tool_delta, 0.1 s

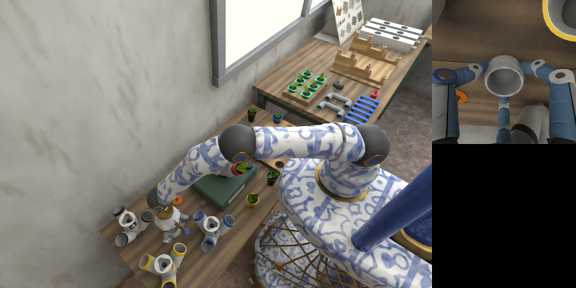R -196 932 357, 0 100 1, -92 0 -39, 52, tips 0 -34 147, 29 18 146, -29 17 146. Base. Camera 980, -2 77 64, 100 3 0

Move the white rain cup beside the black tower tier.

R499500509500500500485t500516495i482489493m519487493 B500500500
